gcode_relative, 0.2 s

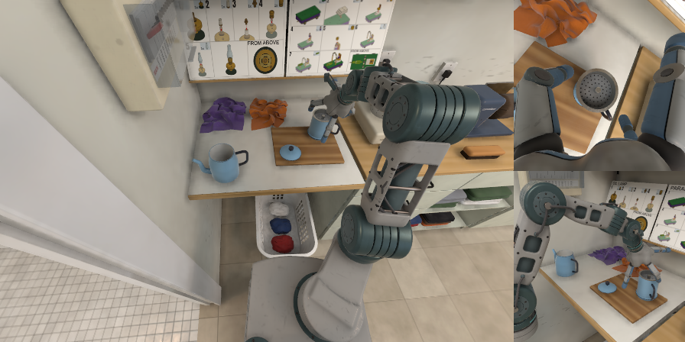R 734 -66 162, 58 7 -81, -6 -99 -13, 119, tips 0 -69 158, 124 0 138, 0 69 158, -124 0 138. Base. Camera 14 169 679, 60 5 -80, 8 -100 0

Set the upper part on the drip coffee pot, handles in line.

G91 G1 X-1.9 Y-0.8 Z-2.9 A-3.1 B-2.6 C6.3 S119.9
